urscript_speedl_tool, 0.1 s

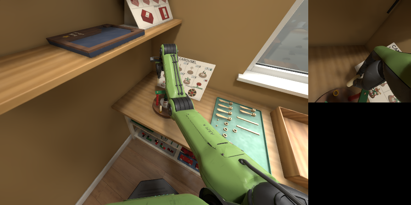R 31 393 617, -2 100 -2, -19 1 98, 2, tips 16 35 125, 15 59 127, 7 44 68, -10 41 60. Base. Camera 642, 0 73 68, 100 0 0

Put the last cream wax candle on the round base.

speedl(in_tool([-0.006, 0.003, 0.137, -0.05, -0.02, -0.04]), a=5)
rq_move(255)
set_thumb([0.000, 0.000, 0.000])
set_index([0.000, 0.000, 0.000])
set_middle([0.000, 0.000, 0.000])
set_ring([0.000, 0.000, 0.000])
set_base([0.000, 0.000, 0.00])
